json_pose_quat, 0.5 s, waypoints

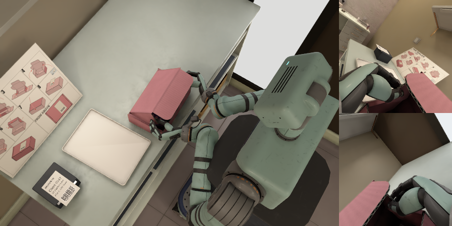R 426 -129 946, 91 40 -9, 39 -92 -8, 2, tips 13 34 103, 18 48 104, 4 49 105. L 407 82 946, 98 -19 -8, -18 -98 10, 0, tips 12 -33 104, 18 -42 105, 7 -44 106. Base. Camera 101 462 2162, 21 -33 -92, -82 -57 2
{"right": {"position": [0.426, -0.129, 0.946], "rotation": [0.164, -0.729, -0.123, -0.654], "gripper": 0.002, "thumb": [0.013, 0.034, 0.103], "index": [0.018, 0.048, 0.104], "middle": [0.004, 0.049, 0.105]}, "left": {"position": [0.407, 0.082, 0.946], "rotation": [0.097, 0.734, -0.034, 0.672], "gripper": 0.000, "thumb": [0.012, -0.033, 0.104], "index": [0.018, -0.042, 0.105], "middle": [0.007, -0.044, 0.106]}, "base": [0.000, 0.000, 0.000]}

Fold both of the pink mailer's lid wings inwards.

{"right": {"position": [0.403, -0.143, 0.953], "rotation": [0.165, -0.730, -0.126, -0.651], "gripper": 0.014, "thumb": [0.013, 0.027, 0.103], "index": [0.018, 0.056, 0.104], "middle": [0.004, 0.056, 0.105]}, "left": {"position": [0.407, 0.081, 0.945], "rotation": [0.100, 0.738, -0.037, 0.667], "thumb": [0.019, -0.061, 0.089], "index": [0.016, -0.024, 0.095], "middle": [0.004, -0.033, 0.099]}}
